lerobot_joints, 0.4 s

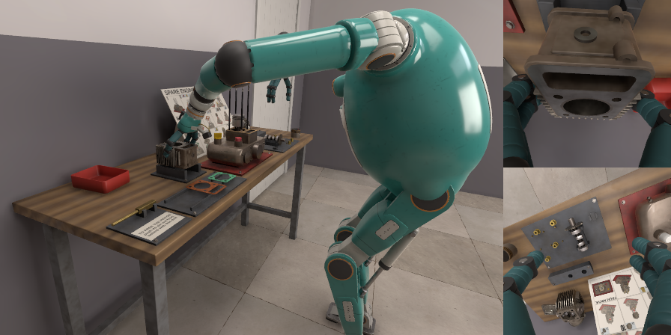R joints 82 74 -48 113 91 -98 -14, 462 -251 913, 0 0 -100, 31 95 0, 103, tips 0 -61 146, 12 59 147, -12 60 147. L joints 83 60 -73 90 53 -57 -29, 646 240 768, 50 0 -87, 0 100 0, 90, tips 0 54 146, 12 -53 147, -12 -53 147. Torso joints 418. Base. Camera 7 1038 1063, 39 -86 -33, -91 -42 4
{"right_j1.pos": 81.9, "right_j2.pos": 73.6, "right_j3.pos": -47.9, "right_j4.pos": 113.3, "right_j5.pos": 90.6, "right_j6.pos": -98.2, "right_j7.pos": -13.8, "right_grip.pos": 82, "right_thumb_x.pos": 0.0, "right_thumb_y.pos": -60.8, "right_thumb_z.pos": 145.6, "right_index_x.pos": 11.5, "right_index_y.pos": 59.4, "right_index_z.pos": 146.6, "right_middle_x.pos": -11.5, "right_middle_y.pos": 59.5, "right_middle_z.pos": 146.6, "left_j1.pos": 82.6, "left_j2.pos": 60.5, "left_j3.pos": -73.0, "left_j4.pos": 90.5, "left_j5.pos": 53.1, "left_j6.pos": -57.4, "left_j7.pos": -29.4, "left_grip.pos": 71, "left_thumb_x.pos": 0.0, "left_thumb_y.pos": 54.1, "left_thumb_z.pos": 145.5, "left_index_x.pos": 11.5, "left_index_y.pos": -52.6, "left_index_z.pos": 146.6, "left_middle_x.pos": -11.5, "left_middle_y.pos": -52.6, "left_middle_z.pos": 146.7, "t1.pos": 418.3, "forward.pos": 0.0, "left.pos": 0.0, "turn_left.pos": 0.0}

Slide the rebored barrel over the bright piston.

{"right_j1.pos": 81.6, "right_j2.pos": 73.7, "right_j3.pos": -47.9, "right_j4.pos": 113.5, "right_j5.pos": 90.6, "right_j6.pos": -98.0, "right_j7.pos": -13.7, "right_grip.pos": 82, "right_thumb_x.pos": 0.0, "right_thumb_y.pos": -60.8, "right_thumb_z.pos": 145.7, "right_index_x.pos": 11.5, "right_index_y.pos": 59.7, "right_index_z.pos": 146.5, "right_middle_x.pos": -11.5, "right_middle_y.pos": 59.8, "right_middle_z.pos": 146.5, "left_j1.pos": 83.3, "left_j2.pos": 61.3, "left_j3.pos": -72.5, "left_j4.pos": 91.9, "left_j5.pos": 53.7, "left_j6.pos": -58.5, "left_j7.pos": -29.3, "left_grip.pos": 59, "left_thumb_x.pos": 0.0, "left_thumb_y.pos": 19.0, "left_thumb_z.pos": 140.8, "left_index_x.pos": 11.5, "left_index_y.pos": -21.6, "left_index_z.pos": 143.6, "left_middle_x.pos": -11.5, "left_middle_y.pos": -23.6, "left_middle_z.pos": 143.9, "t1.pos": 418.8, "forward.pos": 0.1, "left.pos": 0.0, "turn_left.pos": 0.0}
